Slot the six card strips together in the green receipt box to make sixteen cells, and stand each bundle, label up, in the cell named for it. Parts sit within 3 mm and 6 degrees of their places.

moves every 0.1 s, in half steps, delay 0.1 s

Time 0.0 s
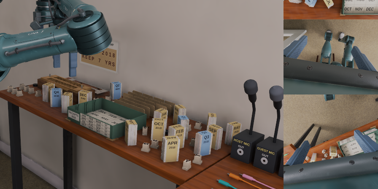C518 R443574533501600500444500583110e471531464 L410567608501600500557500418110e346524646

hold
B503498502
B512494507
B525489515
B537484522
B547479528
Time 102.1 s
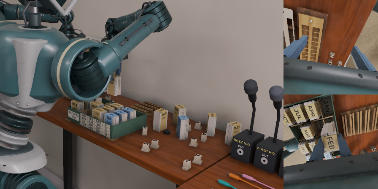C518 R476603620501600501567498574032e512530556 L419600658500600500433500426110e345543651

hold
R500518500
R500542500498500501500
R500568500
R502584499
R502588499
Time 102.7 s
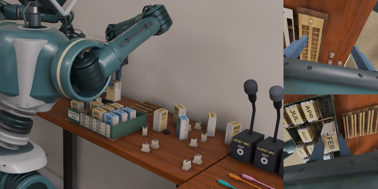C518 R476611620501600500567499574032e513533558 L419600658500600500433500426110e345544651

R500576500e499532518
R500550500e497518512
R500528500
R500512500
R500504500500500500510
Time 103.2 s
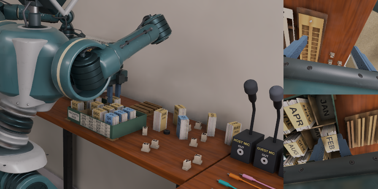C518 R476627620501600500567499574032e513541562 L419600658500600500433500426110e345543651

R500500500500500500505
hold
R500500500
R500498500
R500490500
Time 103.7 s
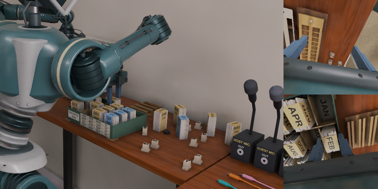C518 R476628620501600500567499574037e513541562 L419600658500600500433500426110e345543651

R500478500
R499464498
R504452499
R526446495500506500500
R556448491500512500512
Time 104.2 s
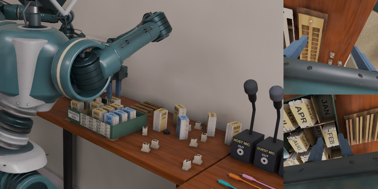C518 R477619620501600500567499574037e514536559 L419600658500600500433500426110e345543651

R595472484500520500500
R627498481500528500500
R644514476500532500500e551512440 L500500500
R647516477500530500500e544514445
R645512478500530500500
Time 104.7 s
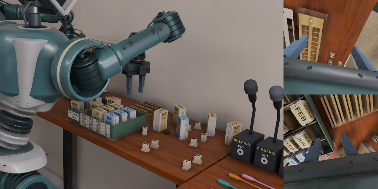C518 R502616615501600500580499560049e524536547 L419600658500600500433500426110e345543651

R644514476500530500500
R635514478499530498500
R625512480499526498500
R594508486499520498500
R558506492502512499500
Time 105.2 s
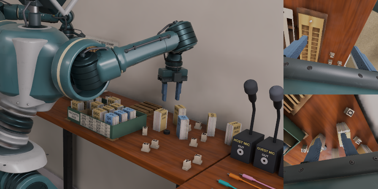C518 R538619609501600499593500537049e532543537 L419600658500600500433500426110e345543651

R525502497
hold
R500498500499500498500
hold
hold
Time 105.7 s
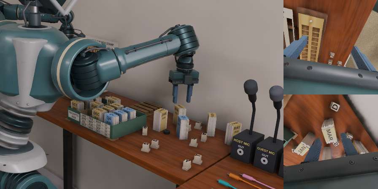C518 R546620608501600500595499531049e533545536 L419600658500600500433500426110e345543651

R497512502500498500494
R494524505500496500500
R495536504
R498540501
R500532500e499510506
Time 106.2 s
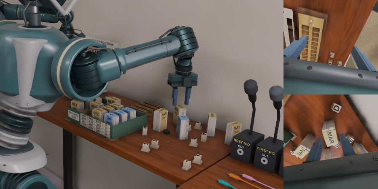C518 R545624608502600499594499533043e533547537 L419600658500600500433500426110e345543651

R500518500500500500479e498502504
R498508501
hold
hold
R500500500
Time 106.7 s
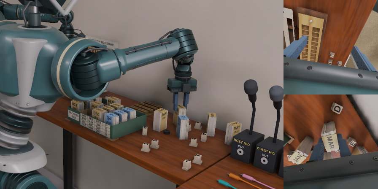C518 R545628608502600499594499533031e533548538 L419600658500600500433500426110e345543651

R500488500
R500470500
R500448500
R500430500
R499414498
R493406500501498502500
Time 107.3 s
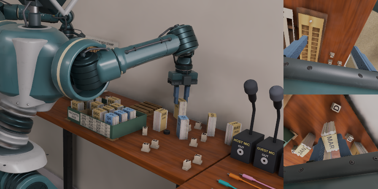C518 R546619608502600499594499533031e533544537 L419600658500600500433500426110e345543651

R463416500501490502500
R428434501500482500500e484454489
R391466501499474498500e482460496
R368492500500468500500e482470506
R357508498498464501500
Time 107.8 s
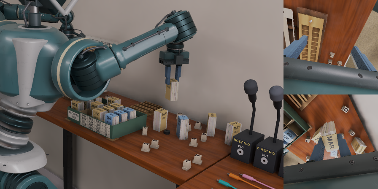C518 R532600609502600500590498544031e529533534 L419600658500600500433500426110e345543651

R356508500498464501500
R361508500500466500500
R378506500501470502500
R411504501501478502500
R443504500500486503500
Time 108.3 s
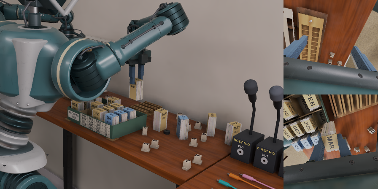C518 R494602609501600500571499571031e522528542 L419600658500600500433500426110e345544651

R474502502500492500500
R493500500500498500500
hold
hold
hold
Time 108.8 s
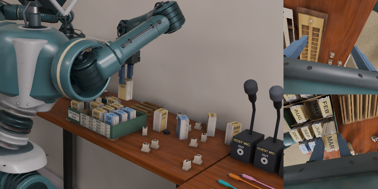C518 R489603609501600501568499574031e522528544 L419600658500600500433500426110e345544651

hold
R500520500e499502506
R500544500500498500500e501512512
R500570500e504528519
R500586500e505536524
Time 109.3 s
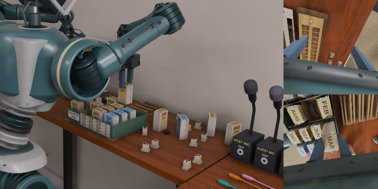C518 R489609609501600500567499574031e522529545 L419600658500600500433500426110e345543651

R500588500
R500574500
R500550500
R501528502
R501512502
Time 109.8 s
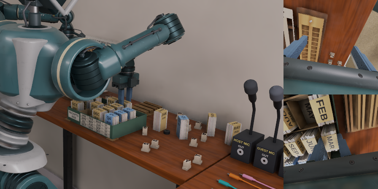C518 R489627609501600500567499574031e523538550 L419600658500600500433500426110e345543651

R502506499500500500510
R502506499500500500504
R500500500
R500488500
R500476500
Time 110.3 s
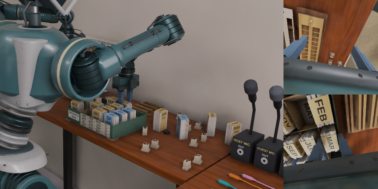C518 R489628609501600500567499574035e523539551 L419600658500600500433500426110e345543651

R500462500
R502452499500502500500
R519446489500506500500
R547450476500514500514
R581472455500526500500e533482426
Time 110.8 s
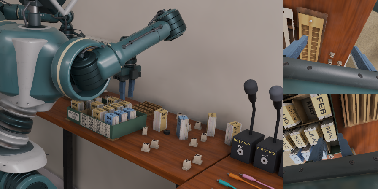C518 R491617608501600500569499572035e523534547 L419600658500600500433500426110e345543651

R609498439500534500500e540496413
R623512434500538500500e542508405
R623514434500538500500e538520407
R625514433500540500500e538538407
R622514433499540498500e532542412
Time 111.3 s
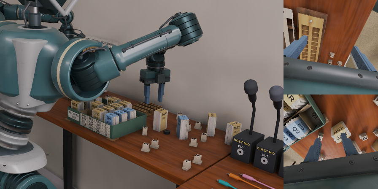C518 R524617590501600501590499544049e535537519 L419600658500600500433500426110e345544651

R612514440499536498500e525548422
R598512448499532498500
R570510461500524500500
R544506475500514500500
R520502490499506498500
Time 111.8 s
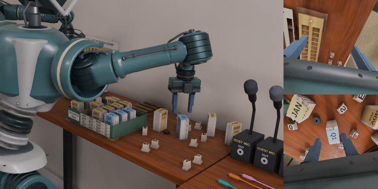C518 R546620577501600500598499520049e538545504 L419600658500600500433500426110e345544651

hold
hold
hold
R495510504501502502492
R493524508501504502500
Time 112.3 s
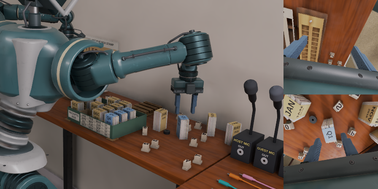C518 R546620577502600500598499518049e539545505 L419600658500600500433500426110e345544651

R495536506
R498538501
R500532500e506522501
R500520500500500500479e506526498
hold
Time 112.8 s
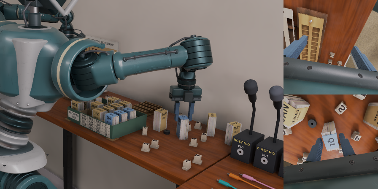C518 R545628578501600500598499517037e539548506 L419600658500600500433500426110e345544651

hold
hold
R502498499
R500486500
R500470500
R498448501
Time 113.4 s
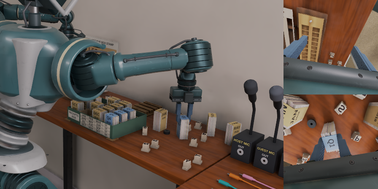C518 R545628578501600500598499517030e540550506 L419600658500600500433500426110e345544651

R500430500
R500416500
R494408502500498500500e490464493
R473416510500488500500e489462506
R445434523500476500500
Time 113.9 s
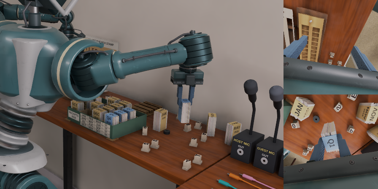C518 R545609578501600500598499517030e538544503 L419600658500600500433500426110e345544651

R414466538498464501500
R391492548498454501500
R380508553500450500500
R380508553500450500500e484482576
R393508547500454500500e480482574
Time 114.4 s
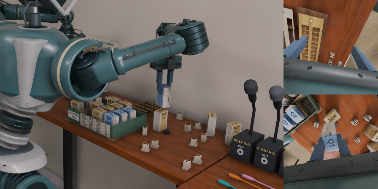C518 R520601590501600500585499553030e535537519 L419600658500600500433500426110e345543651

R406506542500460500500e480488567
R433504530501472502500e484496549
R459502518501482502500e490498530
R483502507
hold
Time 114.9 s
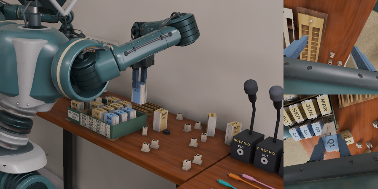C518 R502602598501600500568499573030e532535530 L419600658500600500433500426110e345544651

R500500500
hold
R500502500
R500518500
R499542498
R500568500
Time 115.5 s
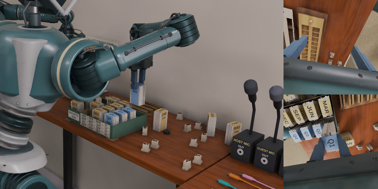C518 R501607598501600500568499574030e532537531 L419600658500600500433500426110e345543651

R500584500
R500586500
R500576500e503530518
R500552500
R500530500
